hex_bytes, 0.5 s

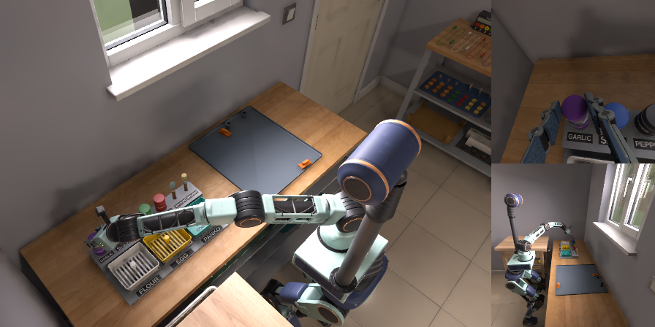R -476 1212 697, -61 72 32, 46 0 89, 43. Base. Camera 1364, 3 76 65, 100 -4 0

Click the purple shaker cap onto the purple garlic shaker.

7557FE8B08147D8813C26800800800
